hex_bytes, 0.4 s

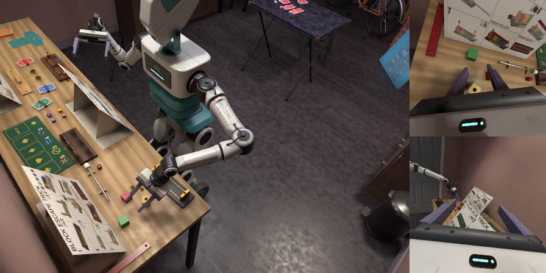R -474 822 1169, 13 7 -99, -98 -13 -13, 128. L -199 1111 561, -55 81 -19, -76 -39 52, 56. Base. Camera 1192, 6 76 65, 100 -8 0

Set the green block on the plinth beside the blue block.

800800800800800800000A007FF9549A299ED198F9800800800
